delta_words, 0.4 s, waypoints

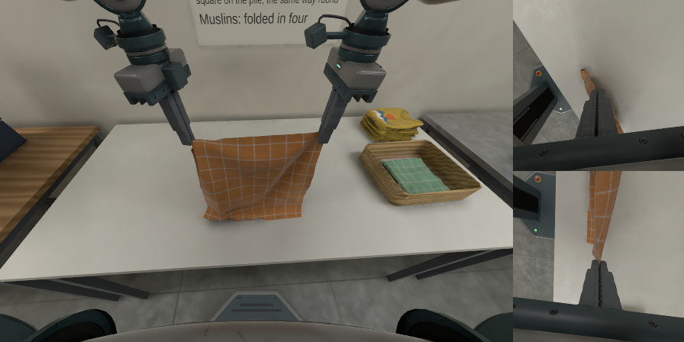R 160 263 339, -5 100 -1, -2 1 100, 2. L -164 263 332, 7 100 -1, 24 -1 97, 1. Base. Head 0 49. Camera 576, 0 75 66, 100 0 0

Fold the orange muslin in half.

R down 40 away 70 tipaway 1 tipleft 1 open 1 L down 40 away 70 cw 2 close 1 B500500500 E500499
